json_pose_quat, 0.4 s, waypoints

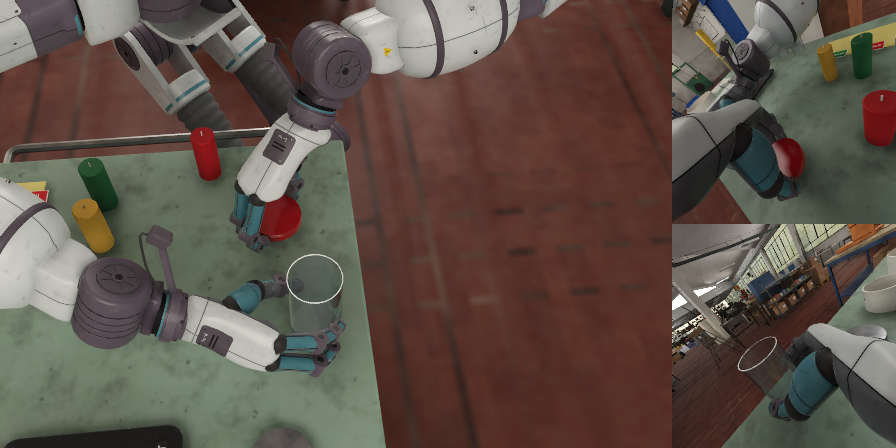R 561 -419 55, 19 86 -47, 98 -21 0, 63, tips 22 16 153, 30 100 155, 6 100 154. L 412 -331 45, -1 0 -100, -8 100 0, 70, tips 22 -11 153, 29 -102 154, 6 -102 154. Camera 833 -713 845, -35 44 -83, 77 63 1
{"right": {"position": [0.561, -0.419, 0.055], "rotation": [0.322, -0.670, -0.538, -0.399], "gripper": 0.063, "thumb": [0.022, 0.016, 0.153], "index": [0.030, 0.100, 0.155], "middle": [0.006, 0.100, 0.154]}, "left": {"position": [0.412, -0.331, 0.045], "rotation": [0.003, 0.040, -0.999, 0.000], "gripper": 0.070, "thumb": [0.022, -0.011, 0.153], "index": [0.029, -0.102, 0.154], "middle": [0.006, -0.102, 0.154]}}

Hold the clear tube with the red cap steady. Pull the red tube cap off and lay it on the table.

{"right": {"position": [0.560, -0.419, 0.055], "gripper": 0.048, "thumb": [0.023, 0.038, 0.150], "index": [0.030, 0.086, 0.153], "middle": [0.006, 0.091, 0.153]}, "left": {"position": [0.411, -0.331, 0.022], "gripper": 0.056, "thumb": [0.023, -0.033, 0.151], "index": [0.028, -0.087, 0.153], "middle": [0.006, -0.093, 0.153]}}
